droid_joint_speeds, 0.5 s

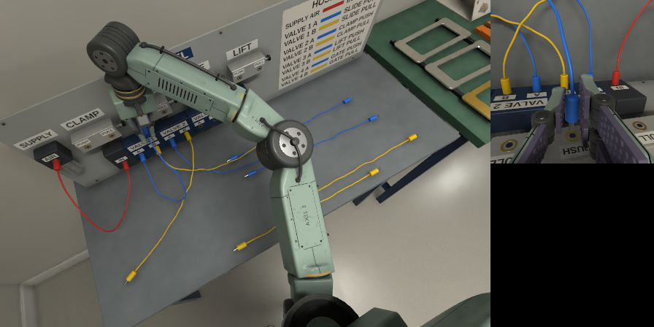R joints 27 109 -70 66 108 -105 48, 802 134 229, 4 21 -98, 0 98 21, 13. Torso joints 600. Base. Camera 338 38 753, 42 -15 -89, -48 -88 -8

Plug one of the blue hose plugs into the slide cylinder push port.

[-0.08, 0.01, -0.03, -0.15, -0.05, -0.02, -0.10, 1.00, 0.000, 0.000, 0.000, 0.000]
